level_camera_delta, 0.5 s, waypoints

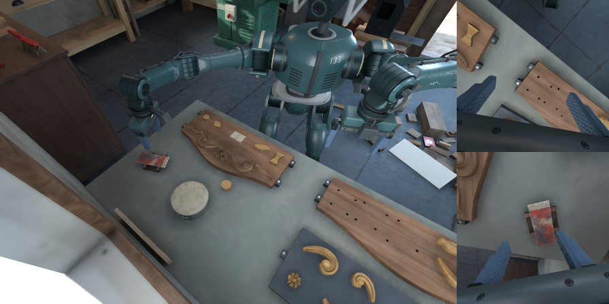R -279 567 504, -8 100 3, -23 1 -97, 72. L 326 496 392, 0 100 0, 97 0 -24, 110. Base. Camera 697, -3 79 61, 100 3 0

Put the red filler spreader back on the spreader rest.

R523491528499500491500 L499500500500500500500 B500500500
